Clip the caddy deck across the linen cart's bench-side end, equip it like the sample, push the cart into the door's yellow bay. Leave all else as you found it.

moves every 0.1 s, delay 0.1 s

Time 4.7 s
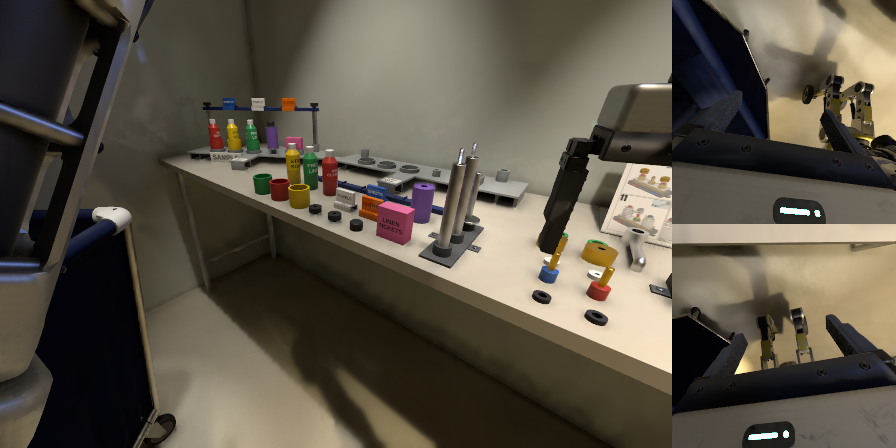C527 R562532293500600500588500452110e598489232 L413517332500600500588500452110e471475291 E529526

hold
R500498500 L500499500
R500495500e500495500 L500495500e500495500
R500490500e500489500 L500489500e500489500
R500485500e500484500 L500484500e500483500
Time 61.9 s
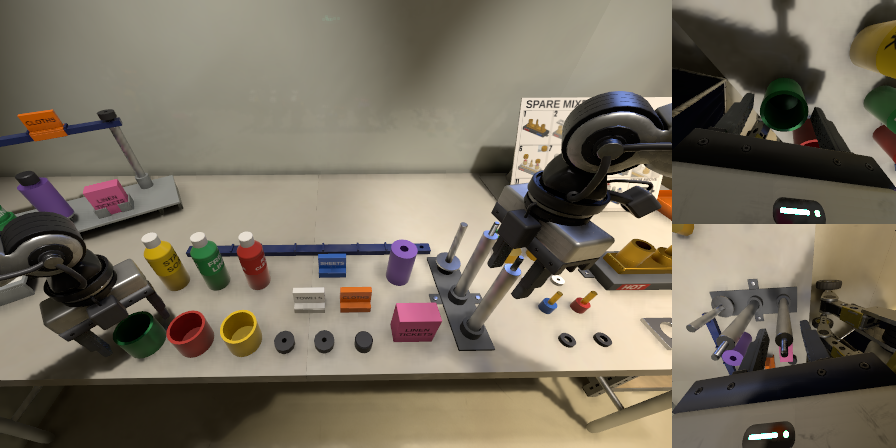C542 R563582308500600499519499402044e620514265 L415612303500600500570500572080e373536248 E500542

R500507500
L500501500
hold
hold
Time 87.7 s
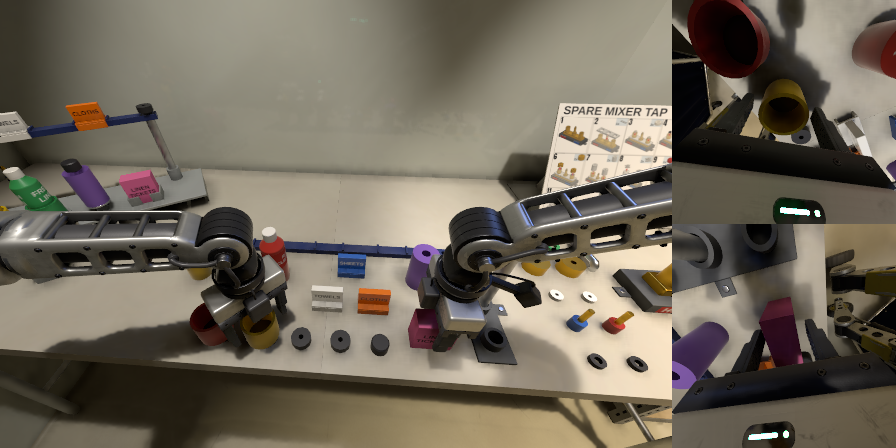C542 R543611304501600500493500400057e604521287 L467613307500600500576500565080e399545287 E500542

R500501500
R500500500
hold
R500500500500500500497 L500499500500500500497
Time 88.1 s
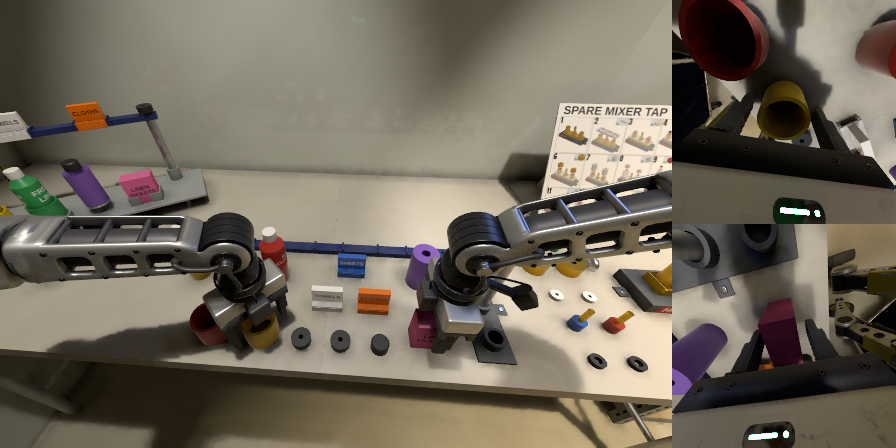C542 R543612304501600501493501400057e604523287 L467615307500600500576500565080e399546287 E500542

hold
R500500500500500500497 L500500500500500500497
hold
R500500500500500500497 L500500500500500500497
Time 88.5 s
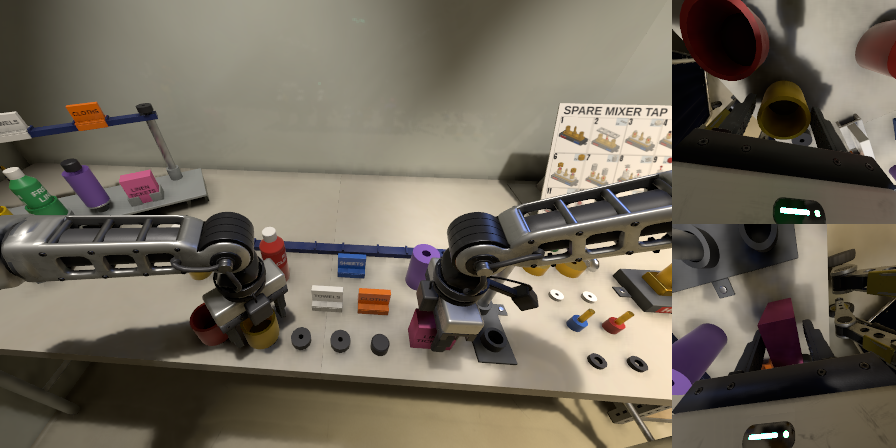C542 R543612304501600501493501400051e604523287 L467615307500600500576500565075e399545287 E500542

hold
R500500500500500500497 L500500500500500500497
hold
R500500500500500500497 L500500500500500500497
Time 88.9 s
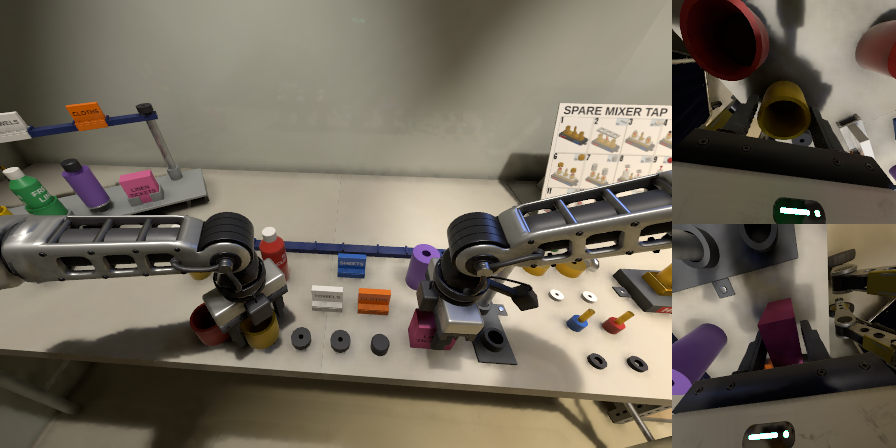C542 R543612304501600501493501400045e604523287 L467615307500600500576500565069e399546287 E500542

hold
R500500500500500500497 L500500500500500500497
hold
R500500500500500500497 L500500500500500500497
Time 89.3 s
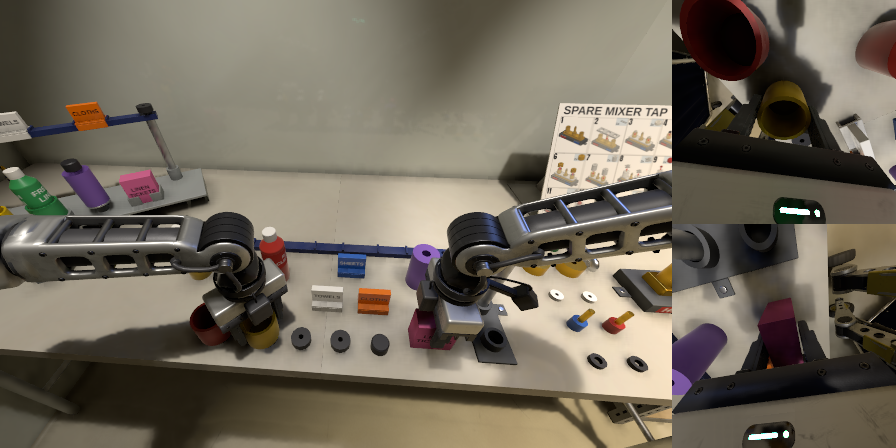C542 R543612304501600501493501400039e604523287 L467615307500600500576500565063e399546287 E500542

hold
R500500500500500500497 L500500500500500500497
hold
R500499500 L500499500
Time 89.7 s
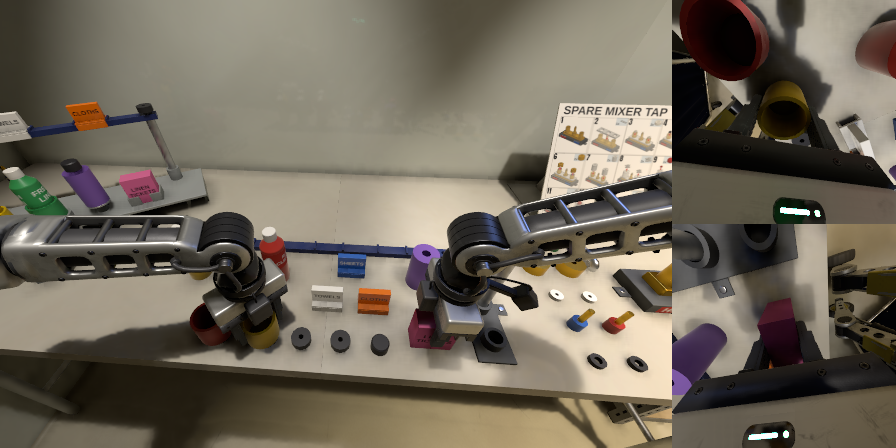C542 R543612304501600500493501400034e604523287 L467615307500600500576500565060e399546287 E500542

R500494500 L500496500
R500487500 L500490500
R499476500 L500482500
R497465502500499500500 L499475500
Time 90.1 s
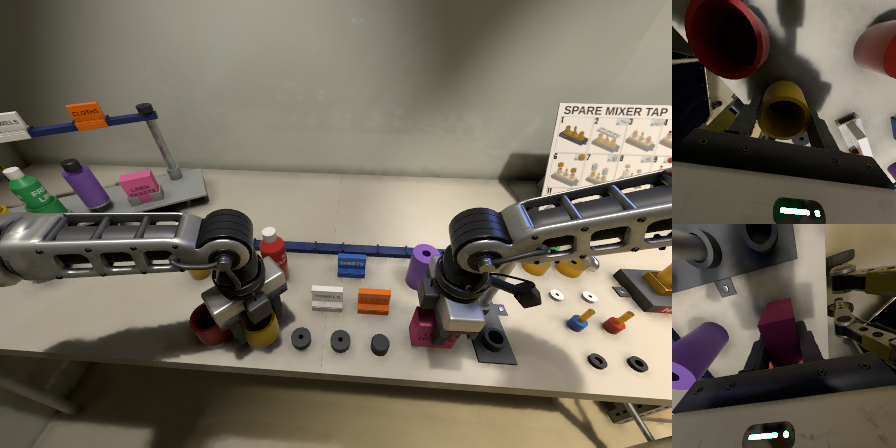C543 R543610304501600501493501400034e605522286 L467613307500600500576500565060e399545287 E500542

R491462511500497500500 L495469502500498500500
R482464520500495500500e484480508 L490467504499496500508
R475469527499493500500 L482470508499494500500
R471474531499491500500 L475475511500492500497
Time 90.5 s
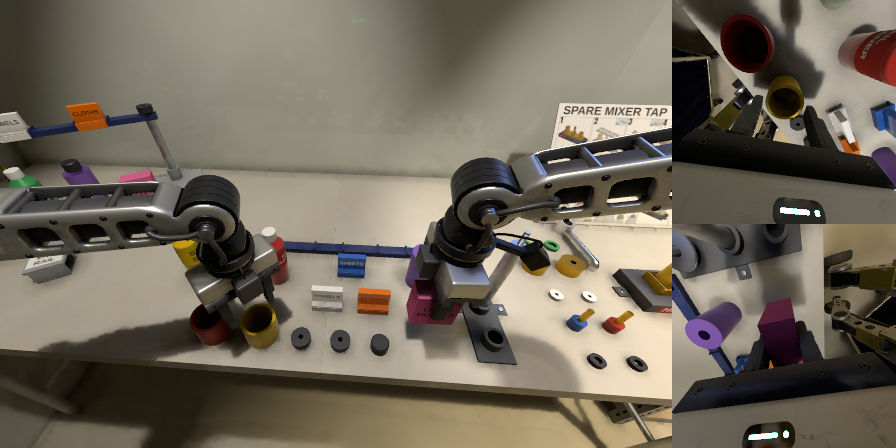C542 R540596307500600501496501400034e602514286 L465602307500600500575500567057e396539286 E500542

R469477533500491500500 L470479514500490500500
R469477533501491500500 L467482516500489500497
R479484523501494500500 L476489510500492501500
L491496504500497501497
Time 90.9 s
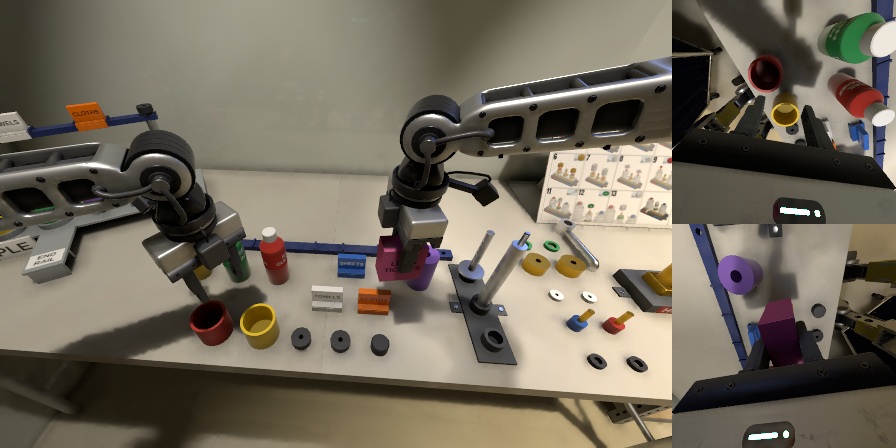C542 R526583323500600500511500401034e589510294 L452590313500600500563500577052e389534279 E500542

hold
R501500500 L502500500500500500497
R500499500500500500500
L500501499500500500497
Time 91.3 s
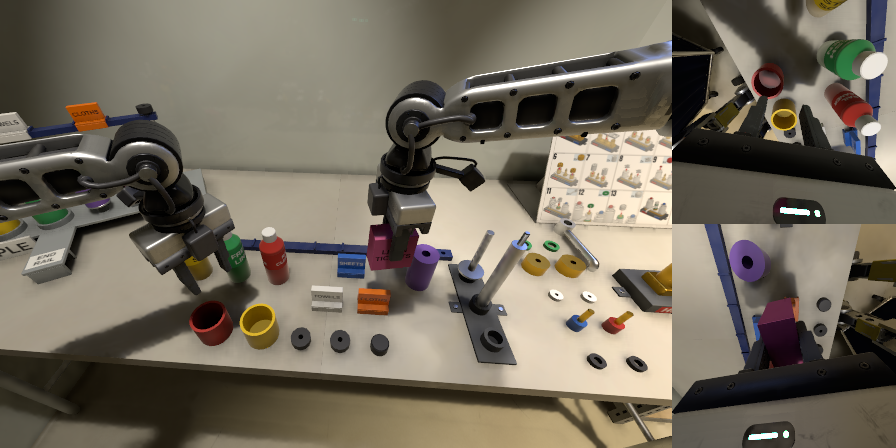C542 R524582325500600501513500401034e587510295 L450589315500600500561500579046e388534278 E500542

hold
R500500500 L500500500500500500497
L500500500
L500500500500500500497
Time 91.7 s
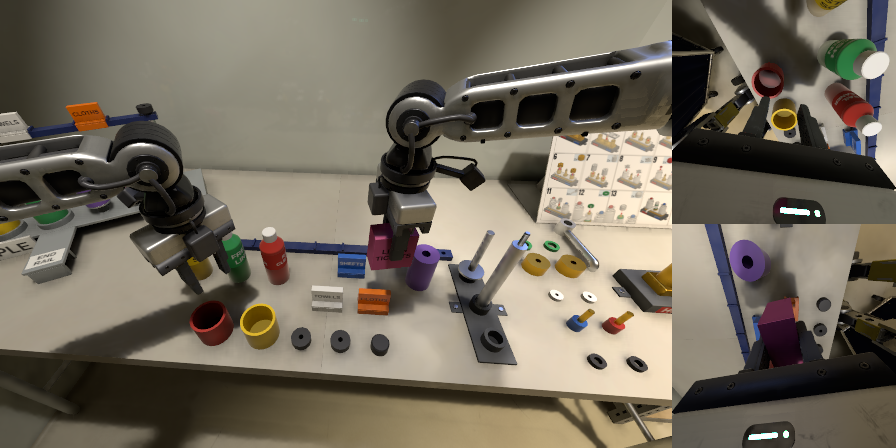C542 R524582325500600500513500401034e587510295 L450589314500600500561500579040e388534278 E500542

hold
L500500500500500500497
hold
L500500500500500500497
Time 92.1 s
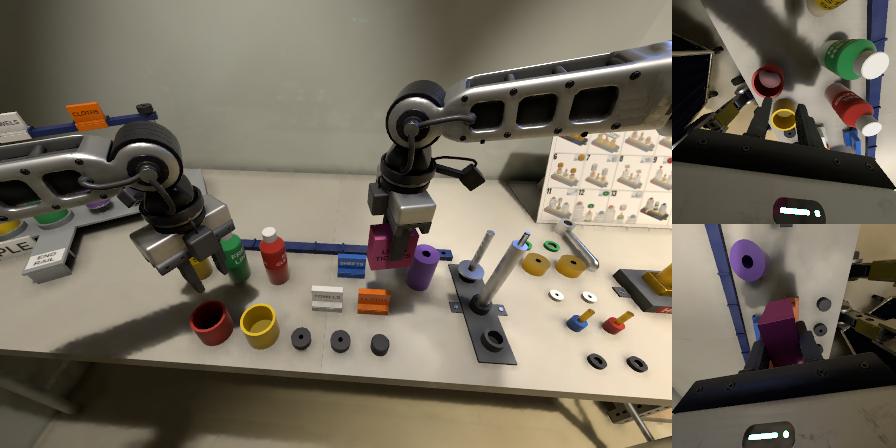C542 R524582325500600500513500401034e587510295 L450589314500600500561500579034e388534278 E500542

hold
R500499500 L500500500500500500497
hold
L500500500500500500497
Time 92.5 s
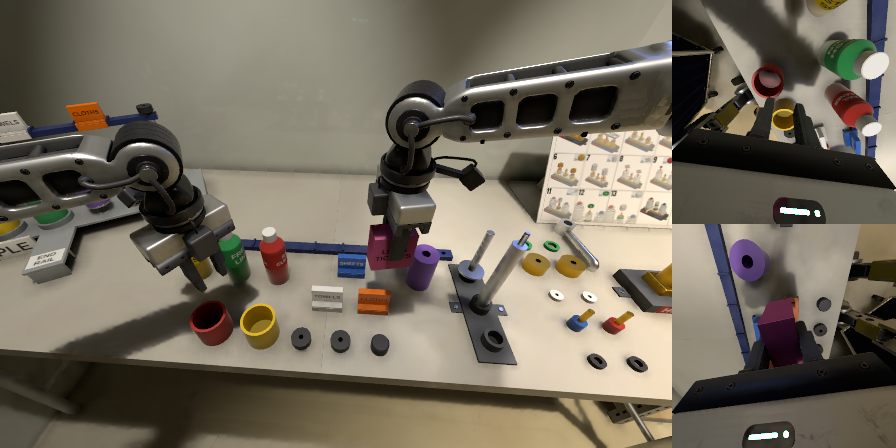C542 R524582325500600500513500401034e587510295 L450589314500600500561500579028e388534278 E500542

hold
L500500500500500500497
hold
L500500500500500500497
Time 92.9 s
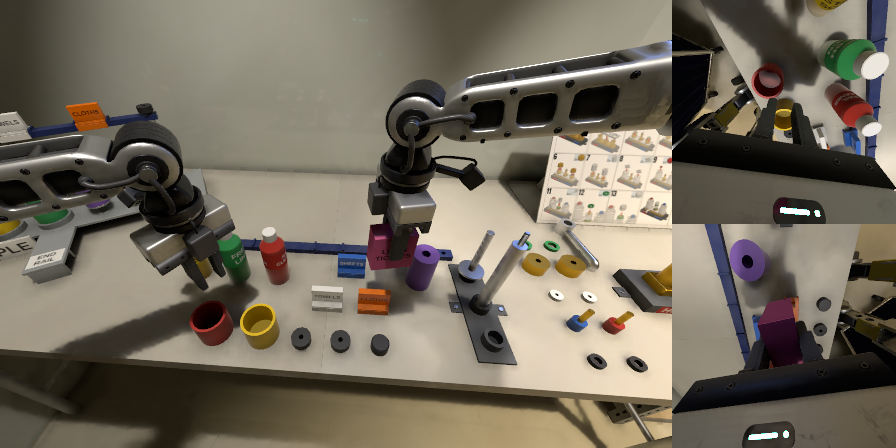C542 R524582325500600500513500401034e587510295 L450589314500600500561500579022e388534278 E500542

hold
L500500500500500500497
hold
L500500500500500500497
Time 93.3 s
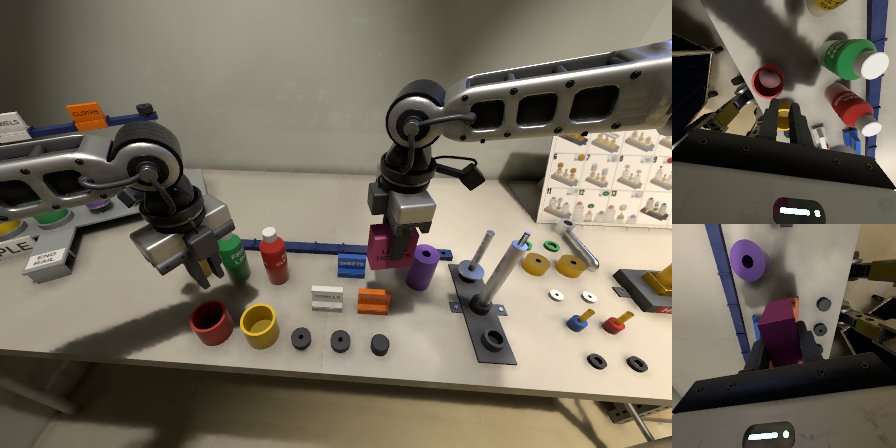C542 R524582325500600500513500401034e587510295 L450589314500600500561500579016e388534278 E500542

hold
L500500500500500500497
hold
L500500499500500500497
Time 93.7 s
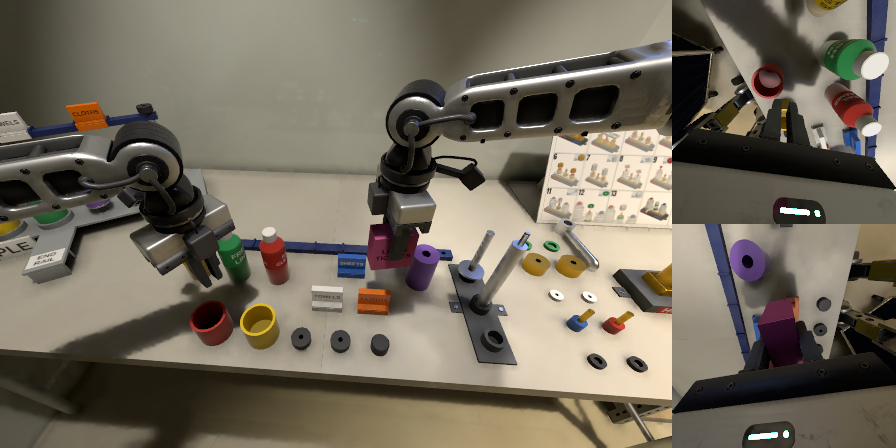C542 R524582325500600500513500401034e587510295 L450589314500600500561500579009e388534278 E500542

hold
R501500500 L501501500500500500540
R504500500 L504503498500502500540
R507500500 L510507496500504500540
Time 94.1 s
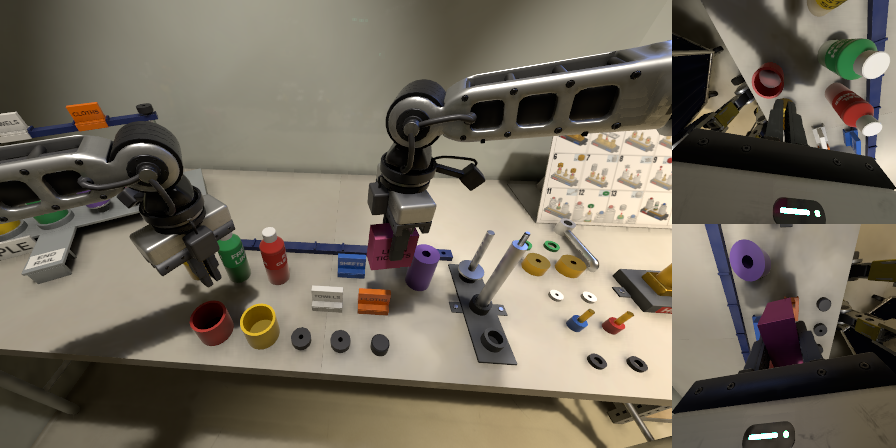C542 R524582325500600500513500401034e587510295 L450589314500600500561500579020e388534278 E500542

R510499500 L519514492500506500538
R513499500 L526520489500508500500
R515500500 L529522488500509500500
R514500500 L527520488500509500500
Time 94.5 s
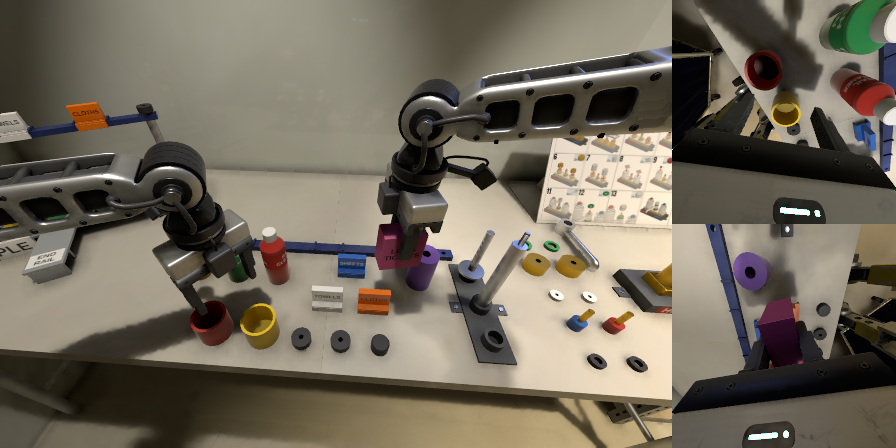C542 R528582325500600500513500401034e591510293 L458595311500600500568500573080e392537282 E500542

R511500500 L520515491500507500500
R507500500 L512509495500504499500
R504500500 L505504498
hold
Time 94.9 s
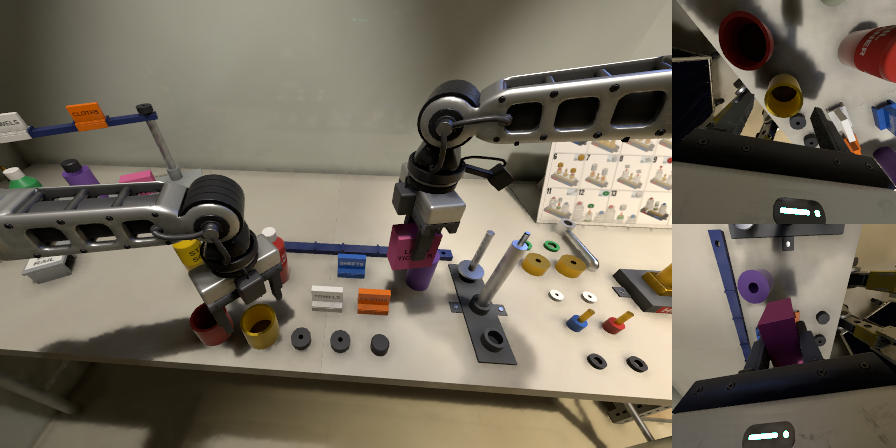C542 R533582325500600500513500401034e595511291 L467602307500600500575500566080e398541287 E500542

hold
hold
hold
L500506500
L500514500501501501500
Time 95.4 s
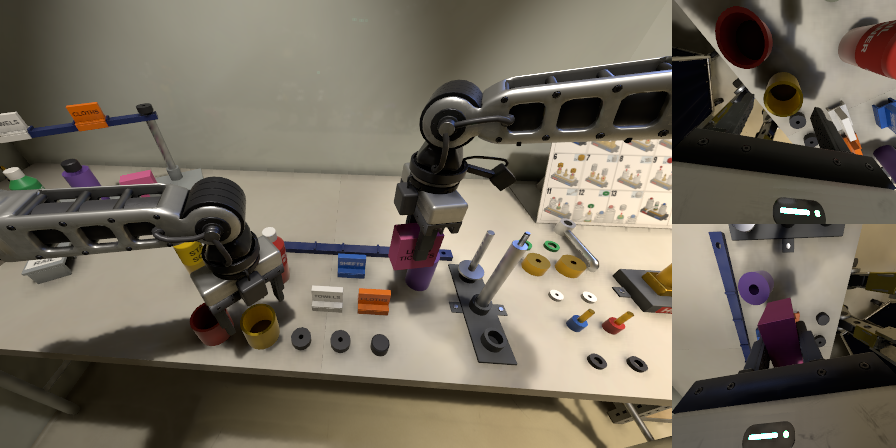C542 R534582325500600500513500401034e595511291 L467602307500600500575500566080e398541287 E500542

L500522500
L499526500
L499522500
L500515500
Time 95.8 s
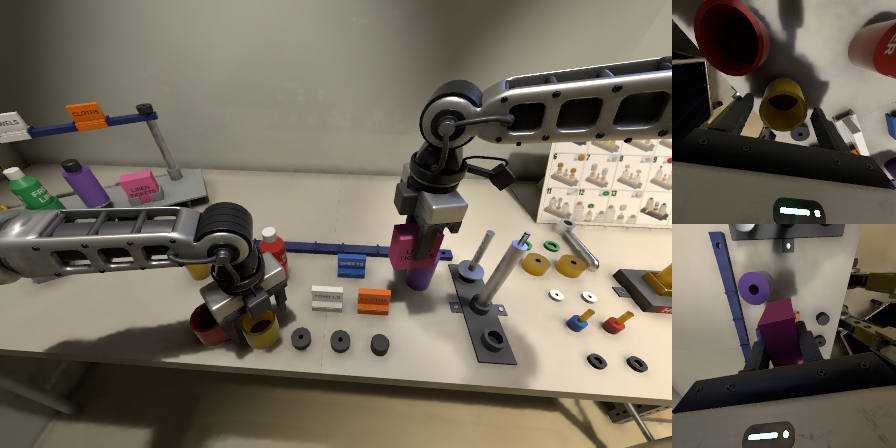C542 R534582325500600500513500401034e595511291 L467611307500600500576500565080e399545287 E500542

L500508500
L500502500
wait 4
L500499500
hold
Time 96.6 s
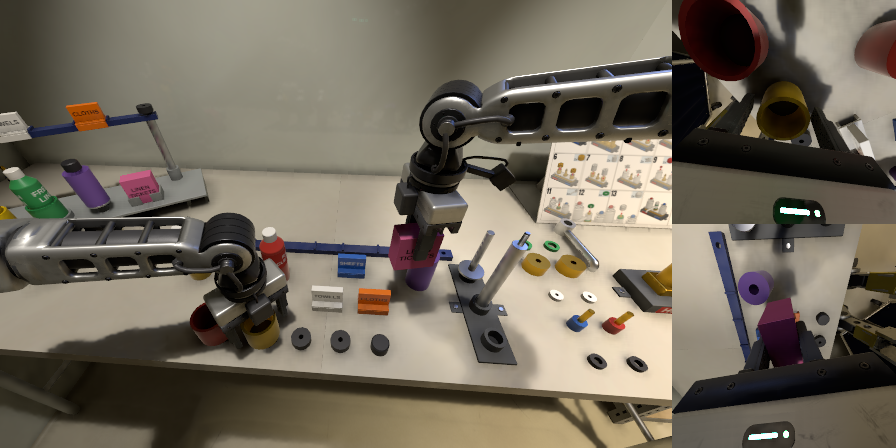C542 R534582325500600500513500401034e595511291 L467615307500600501576500565080e399547287 E500542

hold
hold
L500500500500500500497
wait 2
L500500500500500500497
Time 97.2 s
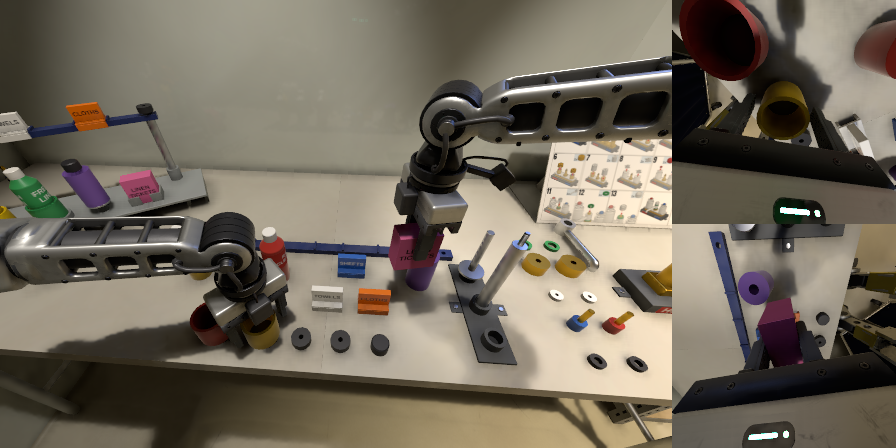C542 R534582325500600500513500401034e595511291 L467615307500600501576500565077e399547287 E500542

hold
L500500500500500500497
hold
L500500500500500500497
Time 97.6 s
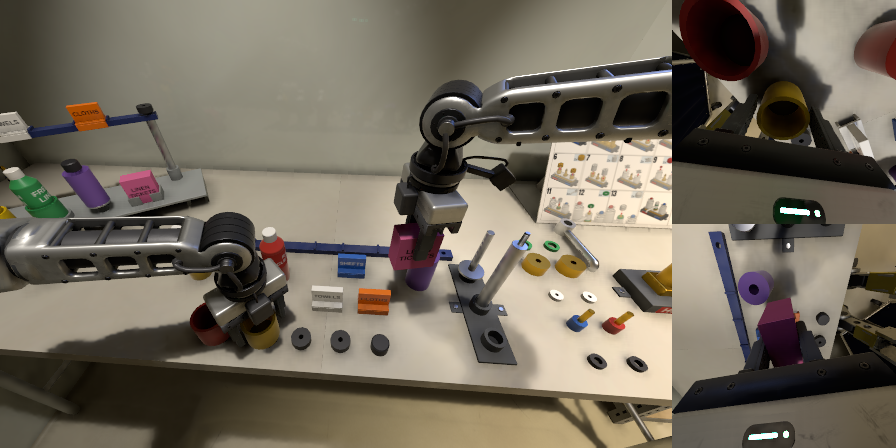C542 R534582325500600500513500401034e595511291 L467615307500600501576500565071e399547287 E500542

hold
L500500500500500500497
hold
L500500500500500500497
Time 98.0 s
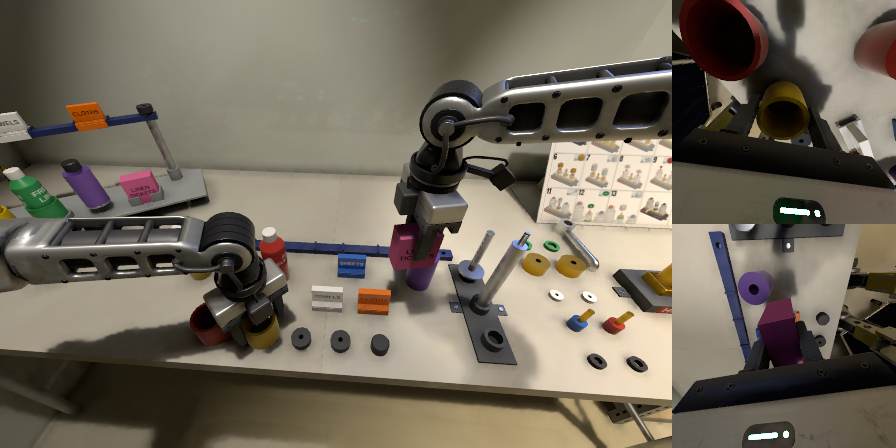C542 R534582325500600500513500401034e595511291 L467615307500600501576500565065e399547287 E500542

hold
L500500500500500500497
hold
L500500500500500500497
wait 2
R498499500 L500497500
R496498502500499500500 L500492500
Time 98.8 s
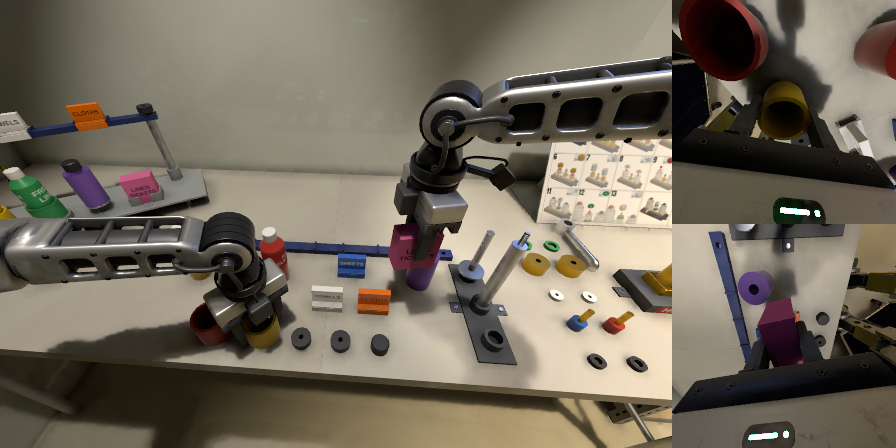C542 R534582325500600500513500401034e595511291 L467615307500600501576500565060e399547287 E500542

R493496505 L500483500
R489495506500498500500 L500473500
R486494508500497500500 L496465501500498500500
R483492510500497500500 L488461505500496500500e490479495
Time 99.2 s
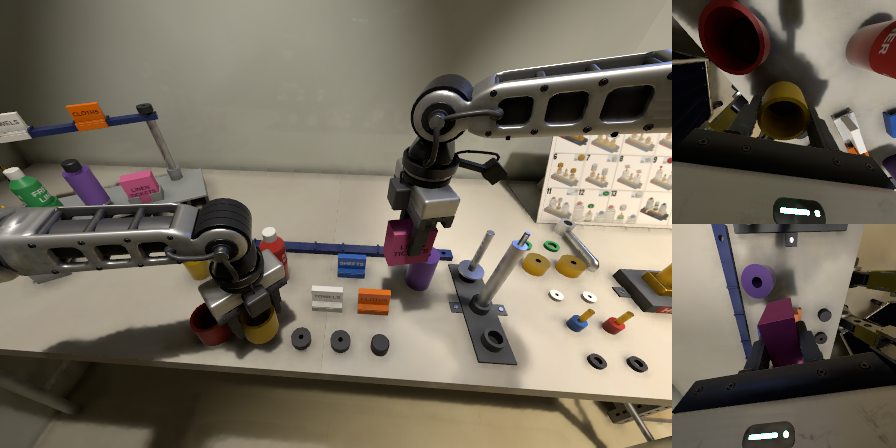C542 R530580327500600500515500401034e592511292 L467607307500600501576500565060e398544287 E500542

R479491512500497500500 L478465510500493500500e484478489
R476490515500496500500 L468473514500489500500
R476489515500496500500 L462479517499487500500
R479490513500496501500 L460481518499487500500
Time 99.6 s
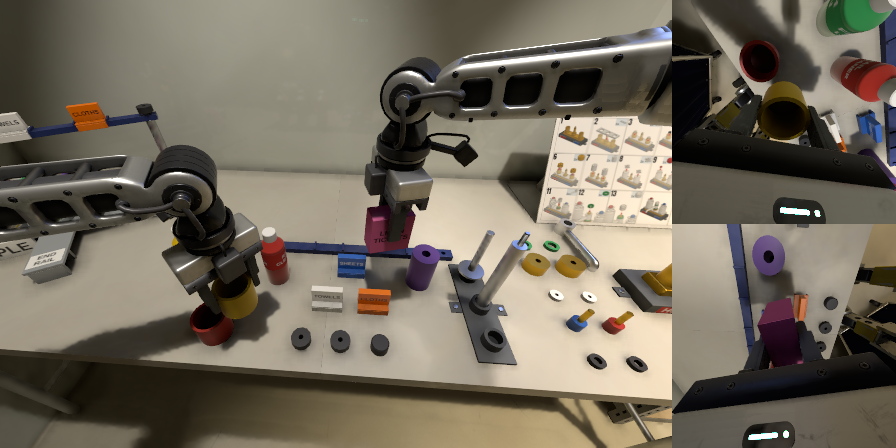C542 R522577332500600500520500402034e583510296 L458593311500600501568500573060e392535282 E500542

R482492511500497501500 L463483516500487500500
R485493509500498500500 L468486514500489500500
R488495507500498500500 L477493510500492500500
R492496505 L488501505
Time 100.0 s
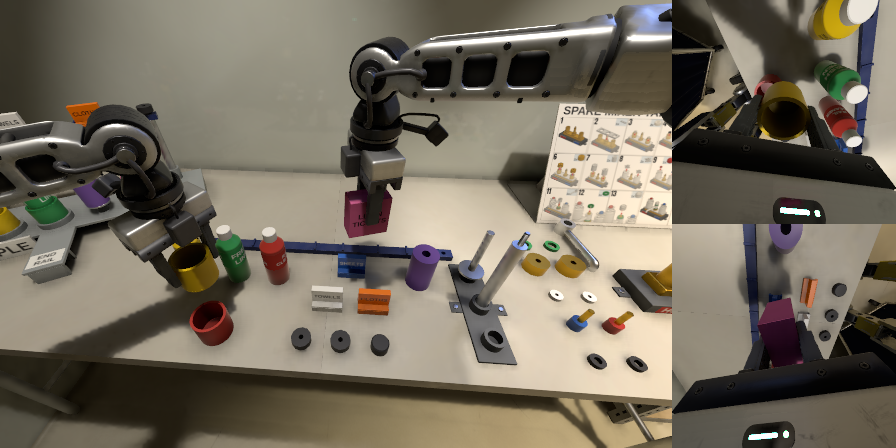C542 R513573337500600500524500403034e574510299 L442585318500600500553500585060e385532274 E500542

R496497503 L496505502
hold
hold
hold
